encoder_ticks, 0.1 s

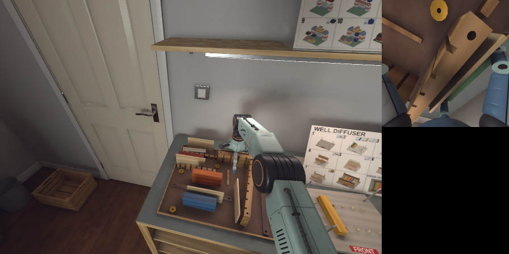R joints -10 68 35 -1 72 10, 686 126 905, 0 0 -100, 100 2 0, 142, tips 0 -112 126, 81 42 142, -81 43 142. Torso joints 307. Base. Camera 55 229 1573, 78 18 -60, 22 -98 0
1932,2819,2443,2037,2866,2157,142,0,-112,126,81,42,142,-81,43,142,307,0,0,2048

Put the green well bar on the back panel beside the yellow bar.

1931,2809,2440,2037,2880,2157,142,0,-112,126,64,39,149,-64,40,148,307,0,0,2048
